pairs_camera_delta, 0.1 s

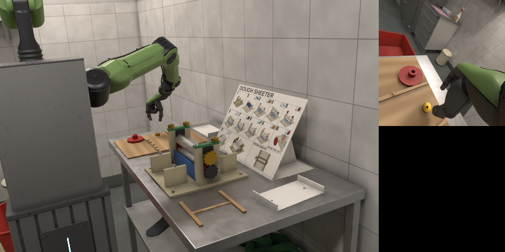R -169 -38 1699, 6 96 28, -87 -9 49, 25, tips 15 19 125, 16 75 126, 6 43 74, -10 40 66. Base. Camera 533, -6 -96 -28

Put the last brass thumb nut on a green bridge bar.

position x=+4 y=+4 z=+0 rotation rx=+0.1 ry=-0.1 rz=-0.3 thumb thumb_x=+0 thumb_y=+0 thumb_z=+0 index index_x=+0 index_y=+0 index_z=+0 middle middle_x=+0 middle_y=+0 middle_z=-1 ring ring_x=+0 ring_y=+0 ring_z=+0 | base forward=+0 left=+0 turn_left=+0.0
